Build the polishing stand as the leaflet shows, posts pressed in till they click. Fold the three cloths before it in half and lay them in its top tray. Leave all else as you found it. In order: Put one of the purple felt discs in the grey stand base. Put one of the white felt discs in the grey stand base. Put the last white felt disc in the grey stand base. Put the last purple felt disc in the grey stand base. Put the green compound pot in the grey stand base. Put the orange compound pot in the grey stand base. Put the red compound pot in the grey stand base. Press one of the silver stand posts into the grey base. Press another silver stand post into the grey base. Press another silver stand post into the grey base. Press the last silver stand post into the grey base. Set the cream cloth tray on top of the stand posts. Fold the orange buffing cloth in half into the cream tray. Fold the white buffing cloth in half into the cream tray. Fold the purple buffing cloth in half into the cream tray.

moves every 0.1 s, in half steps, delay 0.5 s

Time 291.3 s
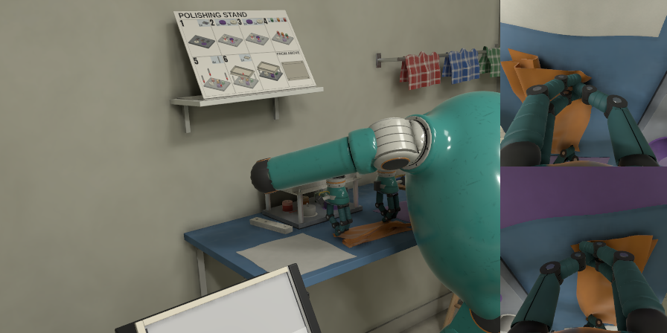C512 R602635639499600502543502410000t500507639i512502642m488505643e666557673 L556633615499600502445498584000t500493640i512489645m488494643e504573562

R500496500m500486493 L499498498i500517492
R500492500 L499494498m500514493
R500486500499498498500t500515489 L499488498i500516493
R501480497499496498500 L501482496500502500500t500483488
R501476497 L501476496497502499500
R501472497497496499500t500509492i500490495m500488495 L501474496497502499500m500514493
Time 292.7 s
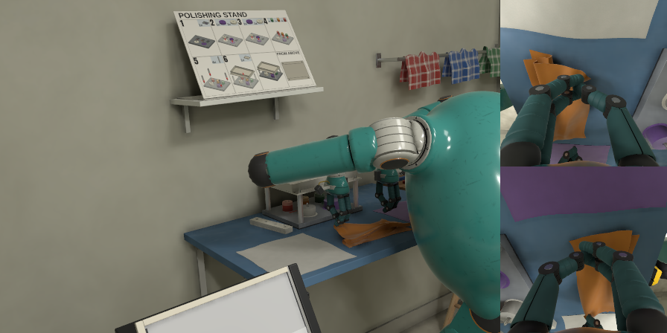C512 R602625638500600501547500412000t500505640i512502643m488505644e666552673 L556624613500600501447500585000t500493641i512492644m488496644e503569561

Ri500509503m500505502 Li500516492
Rt500492503
R500500500499498498500t500492503
R500502500i500510504
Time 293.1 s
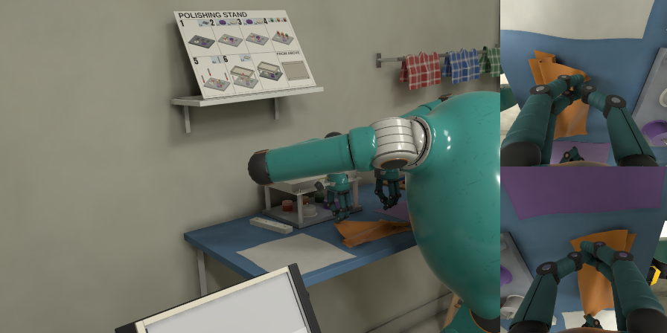C512 R602623638500600501548501412000t500503640i512503644m488507645e666551673 L556622613500600500448500585000t500493641i512493644m488496643e503568562

R497504499500498500500t500491503m500500499
R496506499500496500500t500490503i500508503
R493508498498494501500t500488502i500507501m500503500
R493510498498492501500t500488502m500504501
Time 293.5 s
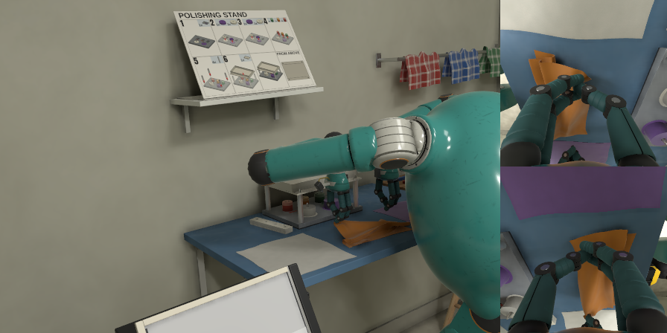C512 R602623638500600500548500412000t500502639i512502644m488511647e666551673 L556622613500600500448500585000t500493641i512493644m488496643e503568562

R493510498500490500500t500489502i500507500m500507501
R492510496500490500500i500504499
R492510496500492500500t500494501i500506499m500507500
R493510498500492500500i500504499
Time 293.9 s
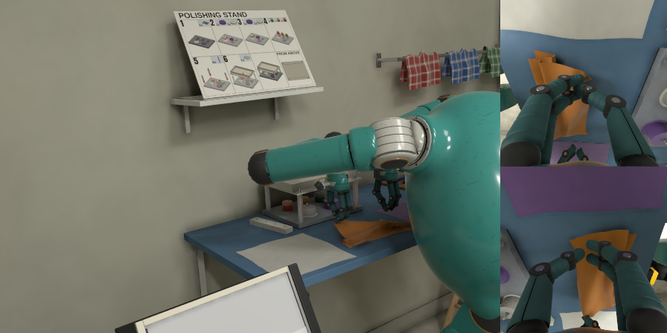C512 R602624638500600500550500413003t500492643i512512648m488511646e665551673 L556622613500600500448500585000t500493641i512493644m488496643e503568562

R494512500500492500500t500496500i500505499m500505499
R493516498500492500500i500503500m500503500
R493518498500494500500m500502500
R496520499t500500501i500499500
